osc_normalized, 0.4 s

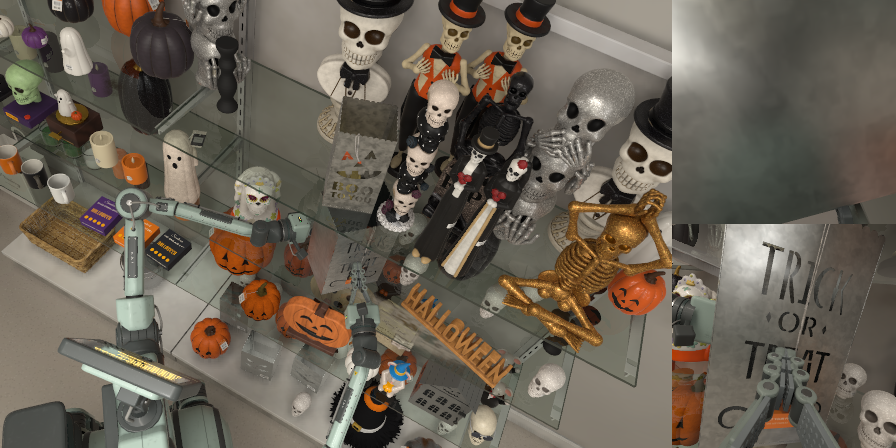R 667 197 1197, 21 97 10, 98 -21 0, 0. L 674 363 1189, 99 4 -10, -10 0 -100, 44. Camera 193 -443 2412, 30 52 -80, 94 -30 16

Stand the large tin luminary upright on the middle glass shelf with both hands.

[-0.004, -0.202, -0.002, 0.000, 0.000, 0.000, 0.40, -0.012, 0.170, 0.000, 0.001, -0.005, -0.003, -0.36]
